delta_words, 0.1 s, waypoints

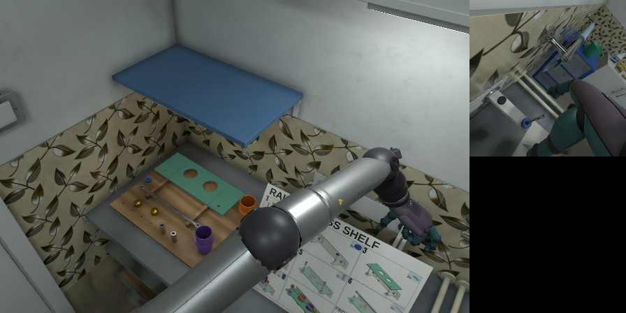R 423 757 535, 0 100 0, 89 0 -45, 96, tips 16 -12 123, 23 104 125, 6 106 125, -10 40 66, -21 39 59. Base. Camera 1834, 0 68 74, 100 0 0

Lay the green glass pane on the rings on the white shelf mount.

R left 4 up 4 away 4 ccw 1t500504502i500498501m500497500r500501500l500500499 B500500500
